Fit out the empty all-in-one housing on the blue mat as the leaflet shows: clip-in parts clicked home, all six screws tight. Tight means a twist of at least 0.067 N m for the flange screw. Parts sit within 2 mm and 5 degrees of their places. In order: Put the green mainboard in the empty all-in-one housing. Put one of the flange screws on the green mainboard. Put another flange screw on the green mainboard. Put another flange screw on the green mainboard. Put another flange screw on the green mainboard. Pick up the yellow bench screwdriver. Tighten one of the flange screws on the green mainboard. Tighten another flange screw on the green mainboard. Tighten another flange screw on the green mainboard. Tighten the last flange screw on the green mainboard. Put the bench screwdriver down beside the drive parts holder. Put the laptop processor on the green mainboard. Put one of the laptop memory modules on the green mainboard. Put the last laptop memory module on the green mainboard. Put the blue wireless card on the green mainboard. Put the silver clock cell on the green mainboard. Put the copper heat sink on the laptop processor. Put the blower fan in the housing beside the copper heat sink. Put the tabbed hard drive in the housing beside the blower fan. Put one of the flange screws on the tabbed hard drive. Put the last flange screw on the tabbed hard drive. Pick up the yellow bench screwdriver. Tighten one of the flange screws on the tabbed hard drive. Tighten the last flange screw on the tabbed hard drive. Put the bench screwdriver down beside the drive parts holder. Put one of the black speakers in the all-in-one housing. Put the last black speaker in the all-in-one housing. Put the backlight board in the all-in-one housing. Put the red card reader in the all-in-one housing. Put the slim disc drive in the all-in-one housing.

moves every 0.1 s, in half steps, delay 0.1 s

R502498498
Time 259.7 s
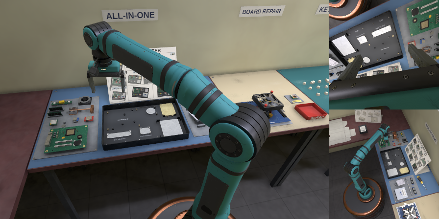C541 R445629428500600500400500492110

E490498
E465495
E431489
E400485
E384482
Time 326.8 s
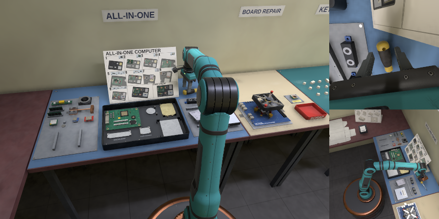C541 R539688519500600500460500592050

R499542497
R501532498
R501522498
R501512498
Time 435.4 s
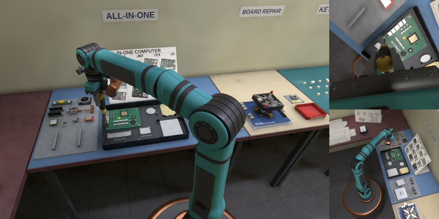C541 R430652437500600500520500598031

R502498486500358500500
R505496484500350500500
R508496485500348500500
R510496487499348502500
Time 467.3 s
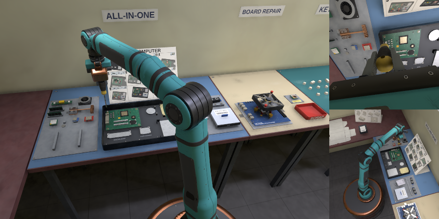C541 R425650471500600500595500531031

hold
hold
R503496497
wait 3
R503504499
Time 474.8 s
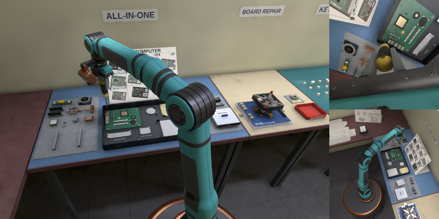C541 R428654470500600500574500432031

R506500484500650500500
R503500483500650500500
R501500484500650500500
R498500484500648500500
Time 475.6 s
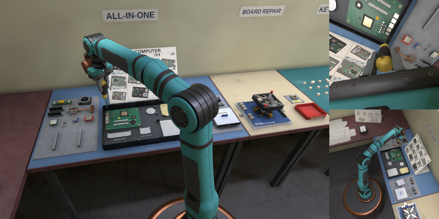C541 R428654466500600500430500429031

R490500494500648500500
R488500496500648500500
R487500500500648500500
R488500503500650500500
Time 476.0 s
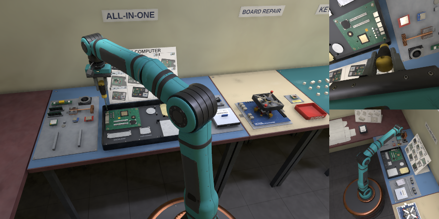C541 R426654465500600500400500500031

R490500505500652500500
R492500507500654500500
R494500510500656500500
R496500511500656500500
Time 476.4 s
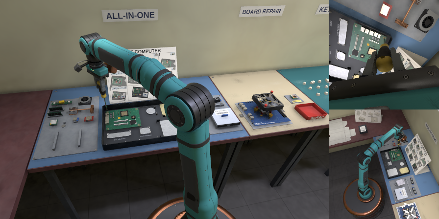C541 R424654467500600500432500573031

R499500512500656500500
R503500512501654498500
R504500511500646498500
R506492508500604500500
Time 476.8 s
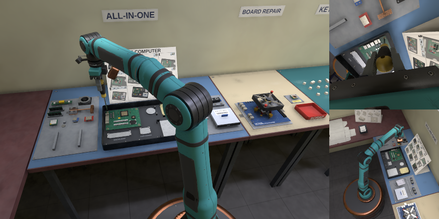C541 R423654469500600500508500600031

R505484503500550500500
R502484495500476500500
R500488489500414500500
R499494485500374500500
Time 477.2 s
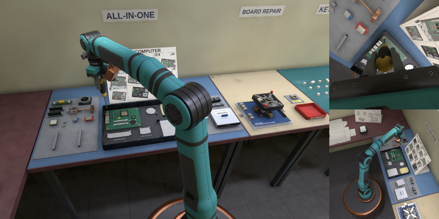C541 R424653469500600500530500595031

R500496484500356500500
R503496484500352500500
R506496485500350502500
R509496486499350502500
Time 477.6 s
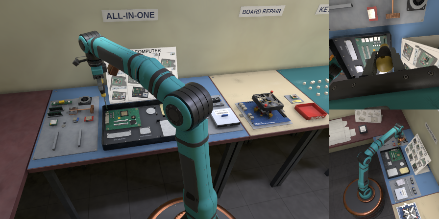C541 R423652467500600500456501590031

R512496488501348503500
R514496491501348501500
R516496491501348502500
R516496496500350500500
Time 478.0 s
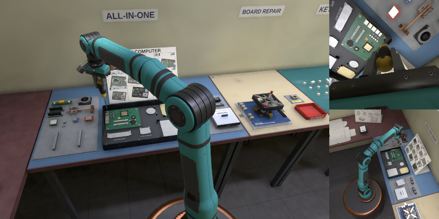C541 R425652466500600500404500529031

R516496497500352500500
R516496500500352500500
R516498503500354502500
R515496506499354502500
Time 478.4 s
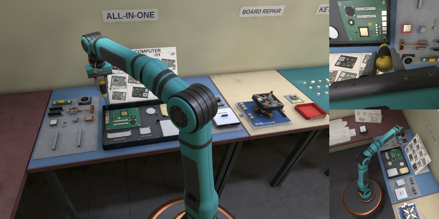C541 R427652465500600500413500451031

R511498508499354502500
R508496509500354500500
R506498510500354500500
R504496511500352500500
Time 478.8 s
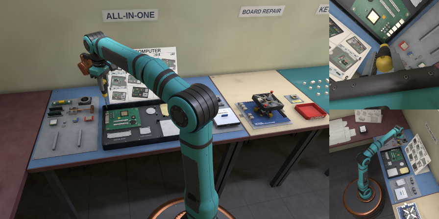C541 R428652467500600500474500403031

R502496512500350500500
R500496512500348500500
R497496512500348502500
R495496511499348502500
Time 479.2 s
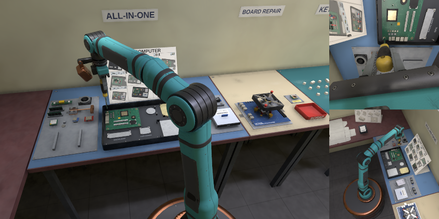C541 R428652469500600500553500415031

R494496508500376500500
R497496503500420500500
hold
hold
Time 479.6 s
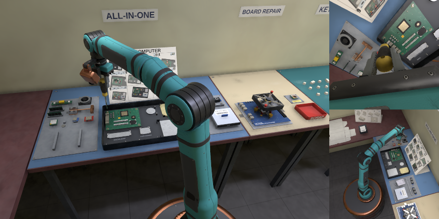C541 R427652470500600500593500462031

hold
hold
R502498499
R502506499
R502512499500508500500
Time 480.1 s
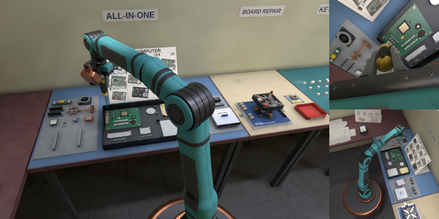C541 R427652470500600500594500465031

R505512496500546500500
R510506492500590500500
R510502489500626500500
R511502487500644500500
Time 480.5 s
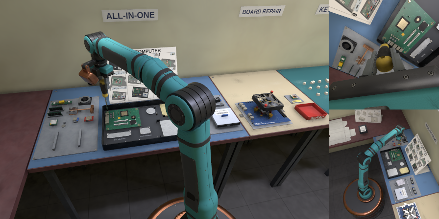C541 R428654470500600500581500441031

R508502485500650500500
R505502484500650500500
R502502483500648500500
R500502484500648500500
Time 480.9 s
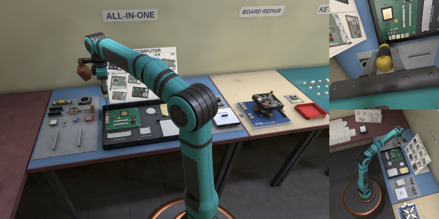C541 R429654468500600500514500401031

R497502484500648500500
R494502487500648500500
R491502488500648500500
R489502490500648500500
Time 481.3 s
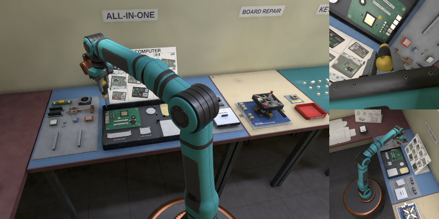C541 R428654466500600500439500421031

R489502491500648500500
R489502495500646500500
R488502497500646500500
R487502501500648500500
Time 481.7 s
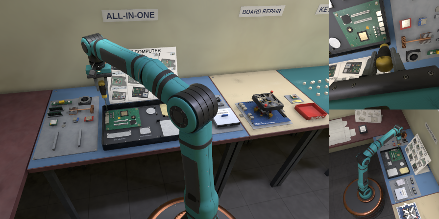C541 R426654465500600500401500488031

R488502504500652500500
R491502506500654500500
R493502509500654500500
R495502511500654500500
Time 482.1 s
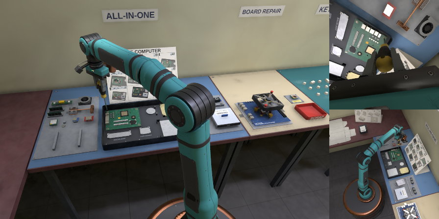C541 R424654466500600500423500564031

R497502511500654500500
R501502513500654500500
R504502512500656500500
R504498511500632500500
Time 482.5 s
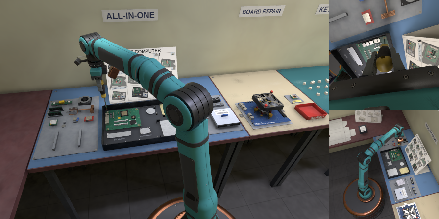C541 R423654468500600500495500600031

R504488506
R502484500500518500500
R500484494500448500500
R499490487500396500500
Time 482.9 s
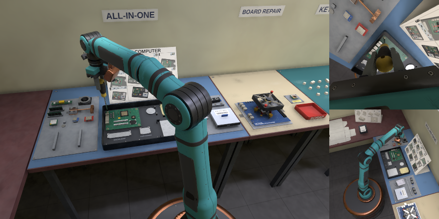C541 R424653469500600500536500593031

R500496485500366500500
R501498484500356500500
R506496484500352500500
R508496485500350500500
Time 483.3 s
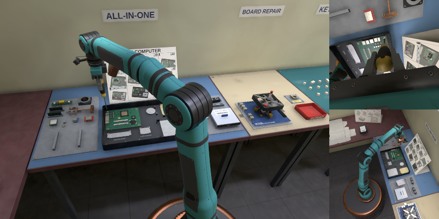C541 R423653467500600500468500595031

R510496487500348500500
R513496490502348501500
R516496491500348503500
R517496493501348502500
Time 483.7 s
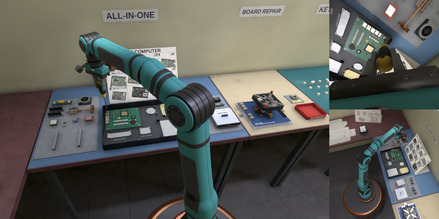C541 R425653466500600500409500540031

R518496496500350500500
R516496498500352500500
R516496502500354500500
R513498504499354502500
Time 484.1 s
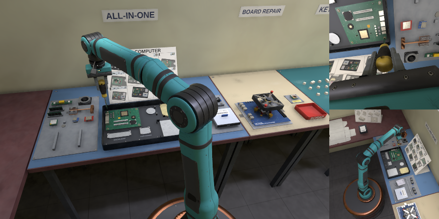C541 R427653465500600500408500461031

R512498507499356502500
R511498509500356500500
R509496511500354500500
R506496511500352500500
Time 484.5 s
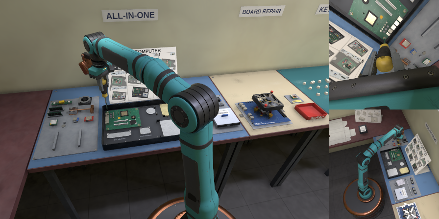C541 R428653467500600500462500407031

R503496512500350500500
R501496512500348500500
R499496512500348500500
R496496511500348500500
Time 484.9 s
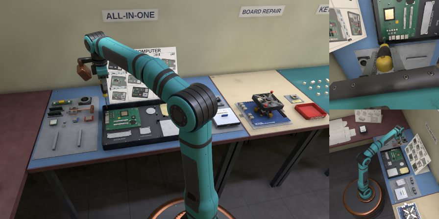C541 R429653469500600500542500409031

R492498509500356500500
R495504506500394500500
R498510501500446500500
R504510495500520500500
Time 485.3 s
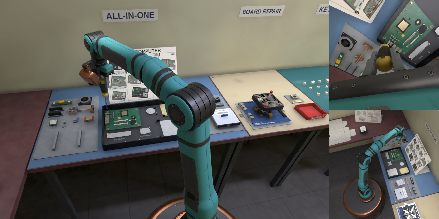C541 R427653470500600500591500459031

R508506492500582500500
R510502489500624500500
R509502488499644498500
R508502485500650500500
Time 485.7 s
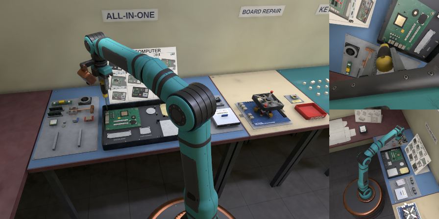C541 R428654470500600500568500427031

R507502485500650500500
R503502484500650500500
R500502484500650500500
R497502484500648500500
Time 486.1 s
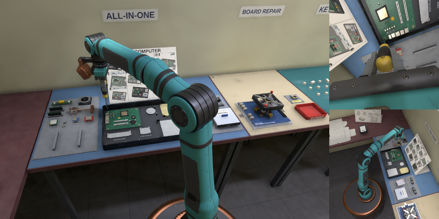C541 R429654468500600500495500400031

R494502487500648500500
R493502488500648500500
R489502490500648500500
R489502491500648500500
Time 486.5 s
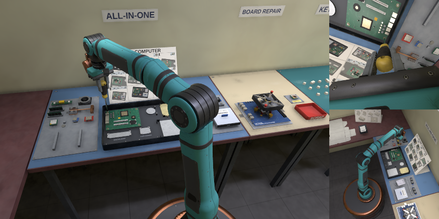C541 R428654466500600500425500434031

R488502496500648500500
R487502499500648500500
R487502501500650500500
R488502504500652500500
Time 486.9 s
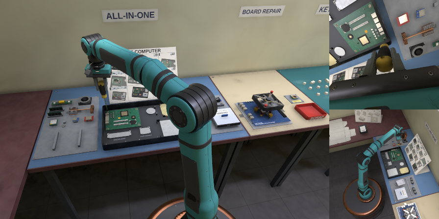C541 R426654465500600500400500508031

R491502506500654500500
R492502507500656500500
R495502511500656500500
R497502511500656500500
